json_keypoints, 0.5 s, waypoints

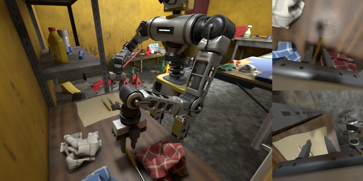R 294 -254 859, 20 0 -98, -97 15 -20, 45. L 450 218 864, 11 0 -99, -99 4 -11, 30. Base. Camera 590 516 1269, -46 -76 -46, -85 52 -2
{"right": {"points": [269.8, -254.2, 976.1, 325.4, -258.9, 865.0, 262.8, -248.9, 852.1]}, "left": {"points": [437.5, 217.7, 983.3, 425.5, 218.7, 861.3, 475.5, 216.9, 866.8]}, "base": [0.0, 0.0, 0.000]}

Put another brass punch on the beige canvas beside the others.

{"left": {"points": [437.1, 218.3, 965.1, 424.6, 219.8, 843.2, 474.6, 218.0, 848.4]}}
